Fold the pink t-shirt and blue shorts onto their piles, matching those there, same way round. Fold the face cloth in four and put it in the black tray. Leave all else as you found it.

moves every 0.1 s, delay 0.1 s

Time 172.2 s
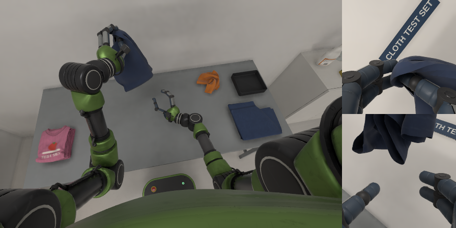C564 R484681368441470575573441533052t500465646i512535647m488535647e553654255 L454591373500493600553584506000t500506642i512491645m488491644e444649266

R478491516510508498500t500499500i500499500m500499500
R476488518510509499500t500499500i500499500m500499500
R475488518509509499500
R476487517507508500500
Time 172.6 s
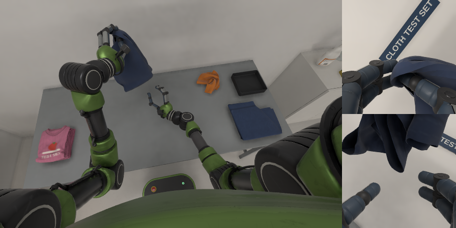C564 R477678374449462577575436518051t500466646i512534647m488534647e551654260 L454591373500493600553584506000t500506642i512491645m488491644e444649266

R480488514505506500500
R485490510504504500500
R492494506
R497497502501501500500
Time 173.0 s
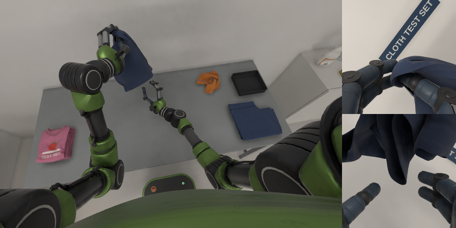C564 R471674379454457578575435509050t500466646i512533647m488533647e548653266 L454591373500493600554584506000t500506642i512491645m488491644e444649265

hold
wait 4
R501498499
hold
hold
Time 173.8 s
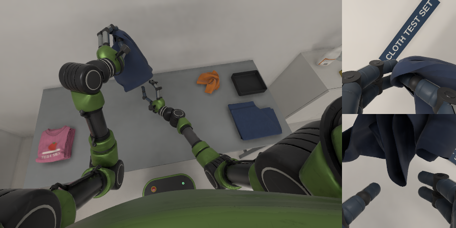C564 R470674379454457578575435508050t500466646i512533647m488533647e547653267 L454591373500493600554584506000t500506642i512491645m488491644e444649265

hold
R499498500
R497497503
R494496506
R492495509501501500500
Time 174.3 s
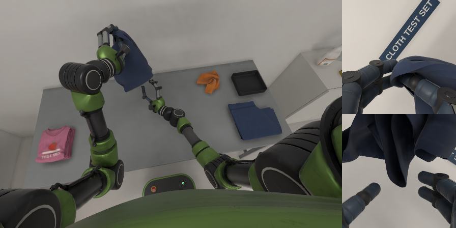C564 R470673380454457578576435508050t500466646i512533647m488533647e547653267 L454591373500493600553584506000t500506642i512491645m488491644e444649265

R490493512
R489492514i500499500m500499500
R489491515
R490491514t500501500
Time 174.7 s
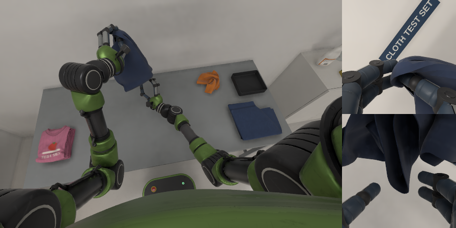C564 R467671384455456578576435507050t500466646i512533647m488533647e544652271 L454591373500493600554584506000t500506642i512491645m488491644e444649265

R491491513t500504499i500497499m500497499
R492491512t500501500i500499500m500499500
R494493510t500504500i500497500m500497500
R496494507t500500501i500499500m500499500
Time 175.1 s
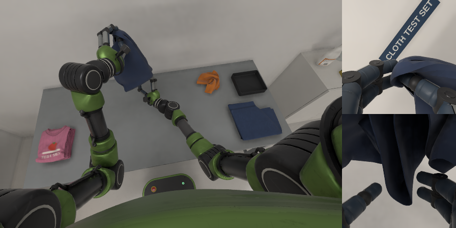C564 R463669389455456578576435507046t500468645i512531646m488531646e542651276 L454591373500493600554584506000t500506642i512491645m488491644e444649265

R498496504
Rm500501500
Ri500501500
Rt500503499i500497500m500497500
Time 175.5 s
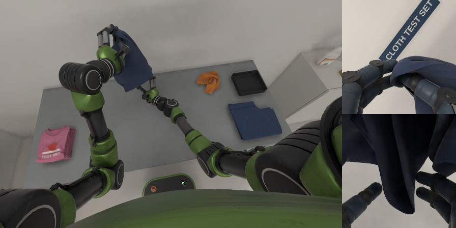C564 R462667391455456578576435507045t500468646i512530646m488530646e540650278 L454591373500493600554584506000t500506642i512491645m488491644e444649265

Rt500506499
Rt500503499
Rt500506498i500496499m500496499
Rt500502500i500497500m500496500
Rt500502500i500498500m500498500
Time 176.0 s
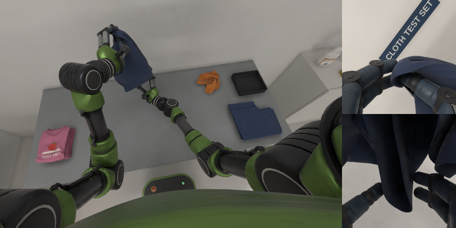C564 R462667391455456578576435507035t500474644i512526646m488526646e540650278 L454591373500493600554584506000t500506642i512491645m488491644e444649265

Rt500509498i500493499m500493499
Rt500501500i500499500m500498500
Rt500507499i500494499m500493499
Rt500498502i500500501m500500501
Rt500509497i500492498m500492498
Rt500518492i500485495m500485495
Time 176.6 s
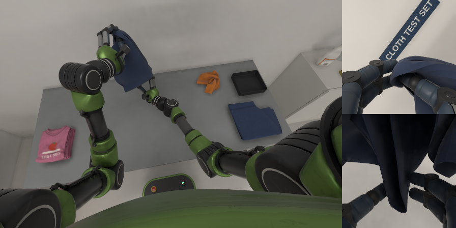C564 R462667391455456578576435507023t500481644i512521646m488520646e540650278 L454591373500493600554584506000t500506642i512491645m488491644e444649265

Rt500522490i500482494m500482494
Rt500517493i500485495m500485495
Rt500511496i500489497m500489497
Rt500512495i500488496m500488496
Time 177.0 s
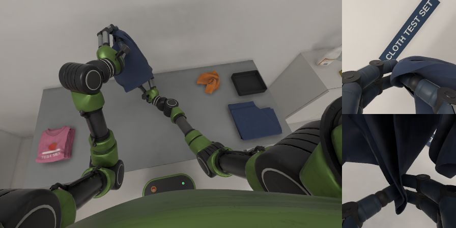C564 R462667391455456578576435507000t500495639i512509642m488508642e540650278 L454591373500493600554584506000t500506642i512491645m488491644e444649265

Rt500513494i500486495m500487495
Rt500515493i500486494m500486494
Ri500485494
Rm500486493
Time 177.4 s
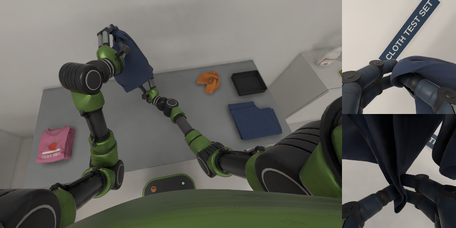C564 R462667391455456578576435507000t500495640i512509644m488507644e540650278 L454591373500493600554584506000t500506642i512491645m488491644e444649265

Rt500516491i500484493m500485493
hold
hold
hold
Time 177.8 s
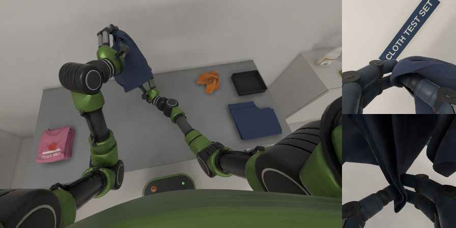C564 R462667391455456578576435507000t500495640i512509644m488507644e540650278 L454591373500493600554584506000t500506642i512491645m488491644e444649265

hold
hold
hold
hold
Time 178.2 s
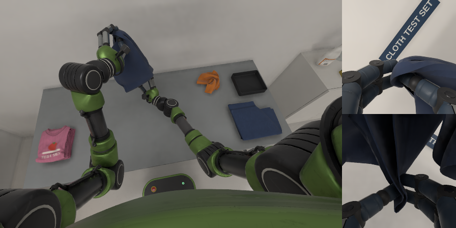C564 R462667391455456578576435507000t500495640i512509644m488507644e540650278 L454591373500493600554584506000t500506642i512491645m488491644e444649265

hold
hold
hold
hold
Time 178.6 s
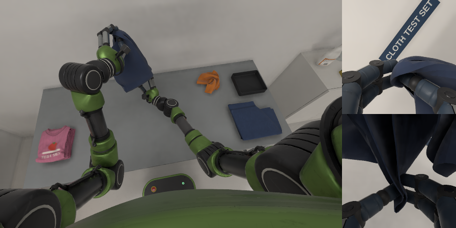C564 R462667391455456578576435507000t500495640i512509644m488507644e540650278 L454591373500493600554584506000t500506642i512491645m488491644e444649265

hold
hold
hold
hold
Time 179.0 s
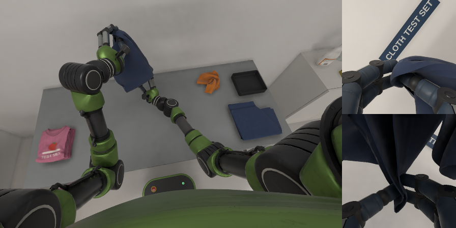C564 R462667391455456578576435507000t500495640i512509644m488507644e540650278 L454591373500493600554584506000t500506642i512491645m488491644e444649265

hold
hold
hold
hold
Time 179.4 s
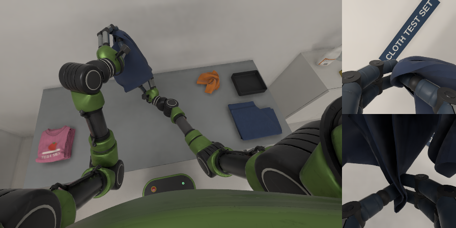C564 R462667391455456578576435507000t500495640i512509644m488507644e540650278 L454591373500493600554584506000t500506642i512491645m488491644e444649265

R506497499500501499500 L499499498
R511495500499502498500 L496501498
R519492501498504496500 L493503497
R526489502498505494500 L490505497499500500500
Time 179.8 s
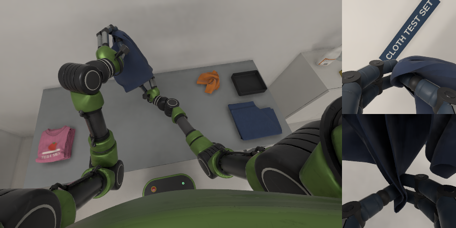C564 R464667392455457579575434506000t500495640i512509644m488507644e541651277 L453591373500493600553584506000t500506642i512491645m488491644e444650265

R531485503498506492500 L488506496
R533483503498507492500 L487508496498500501500
R532480503498508491500 L487509496498500501500
R531479502498508491500 L487510497498500501500
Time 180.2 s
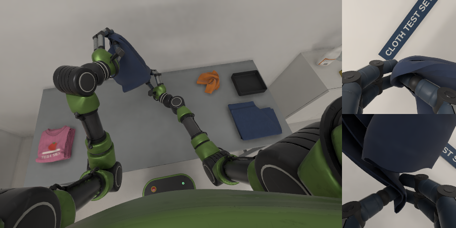C564 R476661393458464583568426503000t500495640i512508644m488507644e547653270 L448594372500495600553585504000t500506642i512491645m488491644e442650263

R528478501498508490500 L488511497498500500500
R525477501497507490500 L489511496497500500500
R521476500497507490500 L490512496
R518475500497507490500 L492513496497500500500
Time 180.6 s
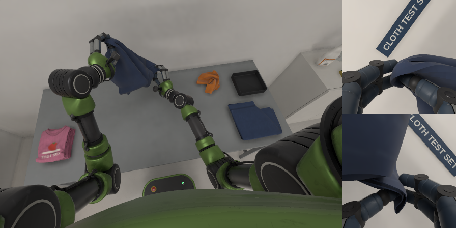C564 R484655394461471587560420500000t500495640i512508644m488507644e549653266 L444598372500498600553585502000t500506642i512491645m488491644e441651261

R515473499498507489500m500485493 L493514496497500500500
R514471499497507488500 L494514496497500500500
R512469498497507488500 L494516495497500501500
R512467497496507487500 L494517495496500501500
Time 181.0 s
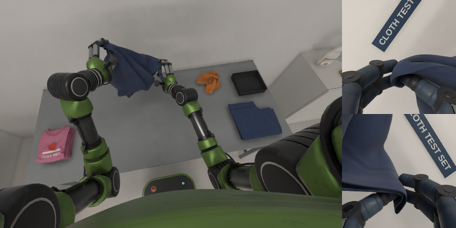C564 R489645394465480592547412499000t500495641i512508644m488507644e550654263 L441604371500502600553585498000t500506642i512491645m488491644e441652257

R511464496496507487500i500484493 L494518494496500501500
R510463495496507486500 L495518494496500500500
R509462495496507487500t500517491 L496519494496500500500
R508462494496507487500 L496519495496500500500
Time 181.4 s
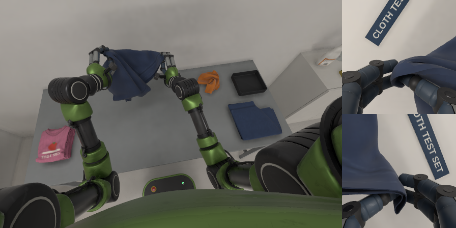C564 R493635393469489595534406500000t500495641i512508644m488507644e549653265 L440610369500506600552585495000t500506642i512491645m488491644e441652255

R507462494497506488500i500484492 L497519496496500500500
R506462494497506489500i500483492m500484492 L498519496496499500500
R504462494497505490500 L499519497496499499500
R502462494497504491500 L500518497496499499500
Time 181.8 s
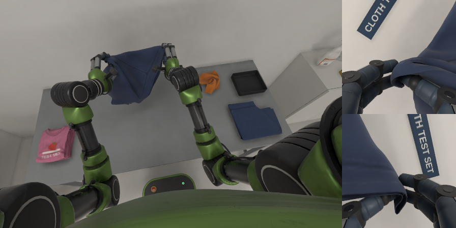C564 R495622392475497597520402502000t500495641i512508645m488507644e546652271 L438617368500511599552585491000t500506642i512491645m488491644e441653251

R501461493498503492500 L503518498496500499500
R500460493499503493500t500518490 L506519499496500499500
R499458492499503493500 L510519500496500499500
R498457491499502493500 L513519501496499498500
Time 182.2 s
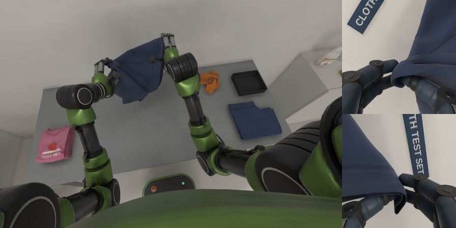C564 R495609390479502598511401504000t500495641i512508645m488507644e540650279 L440624368500516599553583487000t500506642i512491645m488491644e442653248

R498457491499502494500 L515519501496499498500
R498458491500502494500 L516519502496500498500
R498462492500502495500 L516517501497500498500
R498466492500501496500 L514515501497500498500
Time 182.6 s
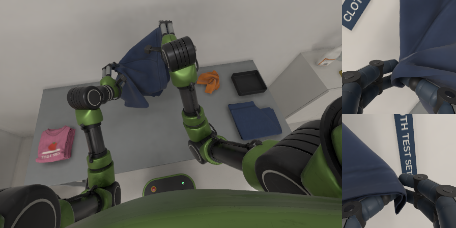C564 R495595387481504598503400505000t500496641i512508645m488507644e533646289 L444631369499520598555582483000t500506642i512491644m488491644e443653246

R499473494500501497500 L511511500497500498500
R500479495 L508507500497500499500
R500485497 L504505499498500499500t500482490i500515493m500516493
R500490498 L502504499498500499500m500515493
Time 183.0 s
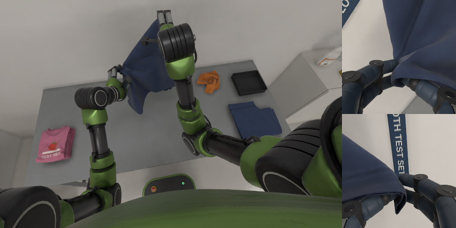C564 R494586385483505598500400505000t500496641i512508645m488507644e527641296 L448635370499524597557580481000t500506642i512491644m488491644e443653245

R500492499 L500502498498500498500t500488494i500511496m500511496
R501493499 L499501498498500498500t500502501i500499500m500499500
R501493498 L498501497498499498500t500511503i500492502m500493502
R501493498 L498501497t500512504i500492502m500492502
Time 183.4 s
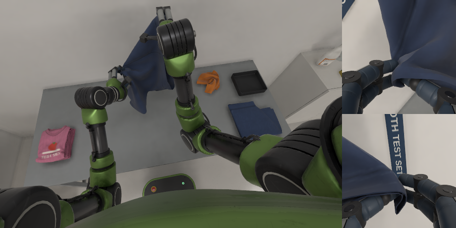C564 R494584385483505598500400505000t500496641i512508645m488507644e525640298 L448636369500526597559578479001t500508643i512490645m488490645e443653246

R501494498 L497500496498499499500t500517502i500487501m500486501
R501494499 L497500496498499499500t500510501i500494500m500494500
R501495499 L497500496498499498500t500511500i500490500m500491500
R501495499 L497500496t500503500i500495500m500496500
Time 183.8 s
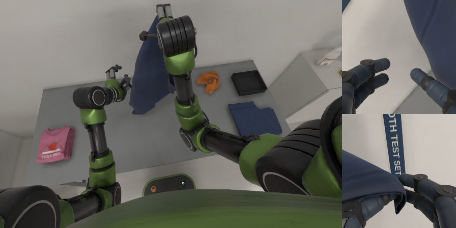C564 R494582385482505598500400505000t500495641i512508645m488507644e524639299 L446637369499528596560577478029t500525646i512479646m488479646e443653246

L496500495499500498500t500506499i500491500m500491500
R501497498 L496501495499500498500t500502500i500495500m500495500
R501497498 L495501494499499497500t500505500i500493500m500493500
L495502494499499497500i500496500
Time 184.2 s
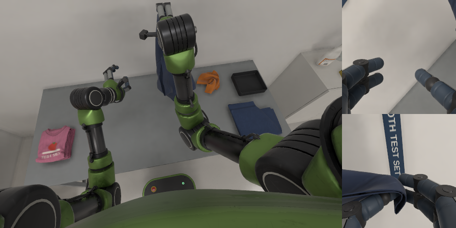C564 R494581385483505598500400505000t500495641i512508645m488507644e524638300 L445637367500530595562575477043t500531645i512471646m488471647e443653245

L494503493499500497500t500504500i500496500m500496500
L493504493499500497500
L491506490499501496500
L490508487500501494500t500501500i500498500m500498500
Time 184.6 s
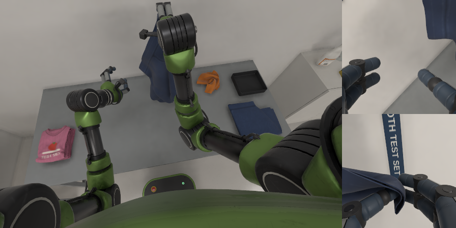C564 R494581385483505598500400505000t500495641i512508645m488507644e524638300 L443639366500531595565572476051t500534646i512467646m488467647e443654244

L488511484500502493500t500501500i500499500
L486513482500502492500t500501500i500499500
L483516479500503491500
L481518477500503490500
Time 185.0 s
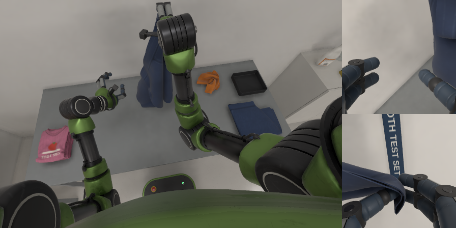C564 R494581385483505598500400505000t500495641i512508645m488507644e524638300 L438643360505531595570566474053t500535645i512466646m488466646e444654239

L479520475500503489500
L478521473500503489500t500501500i500499500m500499500
L477522471500504488500
L477523470501504488500
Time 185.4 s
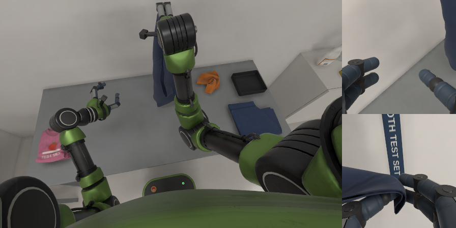C564 R494581385483505598500400505000t500495641i512508645m488507644e524638300 L431650352513530594577557471053t500536645i512465646m488465646e446654233

L477523471501504488500
L478521474501504489500
L482517478500503491500
L487513483500502493500
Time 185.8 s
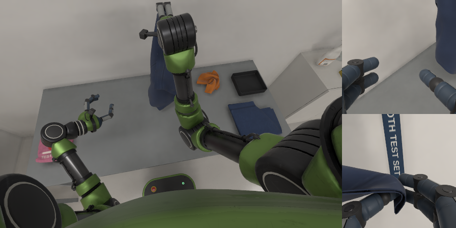C564 R494581386483505598500400505000t500495641i512508645m488507644e524638300 L423658343522527594583545468054t500536645i512465646m488465646e449653230

L493508489500501496500
hold
L500500498
hold
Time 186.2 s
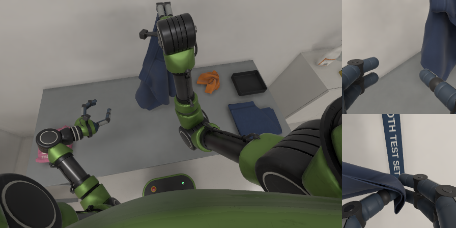C564 R494581386483505598499400505000t500495641i512508645m488507644e524638300 L420660339525526594585541467054t500536645i512465646m488465646e450653231

hold
hold
hold
L502499499
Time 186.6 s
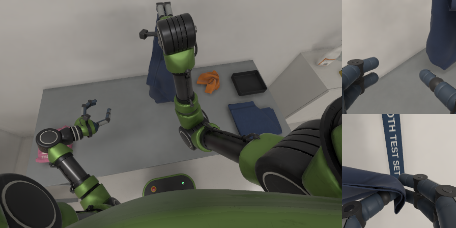C564 R494581386483505598500400505000t500495641i512508645m488507644e524638300 L420660340524526593585541466054t500536645i512465646m488465646e450653231

hold
hold
hold
hold
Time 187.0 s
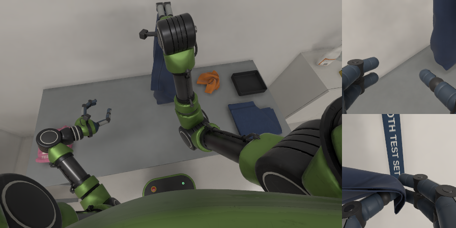C564 R494581386483505598500400505000t500495641i512508645m488507644e524638300 L421660340524526593585541466054t500536645i512465646m488465646e450653231

hold
hold
hold
hold
